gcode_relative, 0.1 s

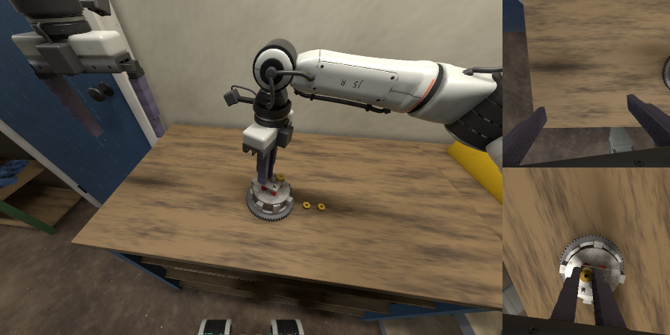R 446 -37 121, 0 0 -100, 83 -55 0, 19. L 463 270 252, 0 0 -100, 0 -100 0, 128. Base. Head 0 46. Camera 151 0 456, 70 0 -72, 0 -100 0

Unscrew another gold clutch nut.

T1 G91 G1 X0.0 Y0.0 Z0.0 A0.0 B0.0 C-10.4 S34.4
